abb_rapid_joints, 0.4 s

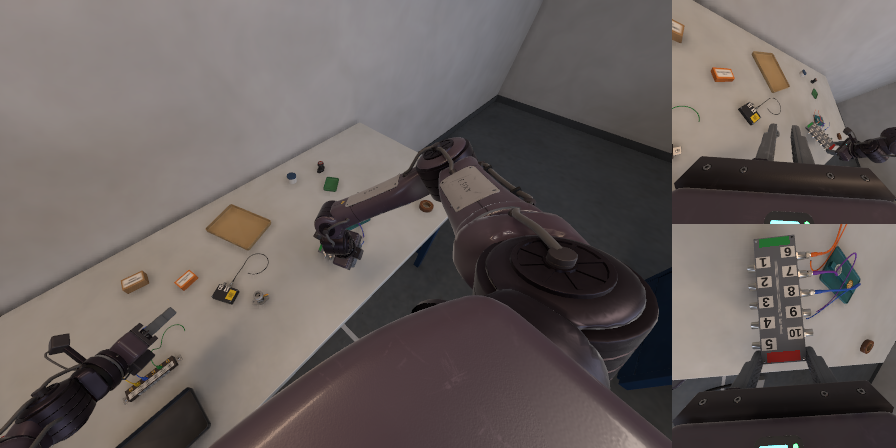R joints 69 45 -114 84 -63 -35 106, 443 -371 109, 10 -45 -89, 44 -78 44, 60. L joints 55 68 -98 108 4 1 -69, 507 146 260, 58 -65 -49, -24 -71 66, 20. Torso joints 941. Camera 118 -45 846, 50 -38 -78, -60 -80 0
T_ROB_R: MoveAbsJ [69.0,44.9,-114.2,83.8,-63.2,-35.1,106.0], vmax, fine, tool0;
T_ROB_R: g_MoveTo 59.5;
T_ROB_L: MoveAbsJ [54.5,68.4,-97.7,108.5,3.9,0.7,-69.4], vmax, fine, tool0;
T_ROB_L: g_MoveTo 19.6;
Set_torso [941.0];

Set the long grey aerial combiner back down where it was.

T_ROB_R: MoveAbsJ [68.1,47.2,-114.8,83.9,-56.5,-32.6,104.9], vmax, fine, tool0;
T_ROB_R: g_MoveTo 49.6;
T_ROB_L: MoveAbsJ [54.5,68.3,-97.7,108.2,3.8,0.9,-69.3], vmax, fine, tool0;
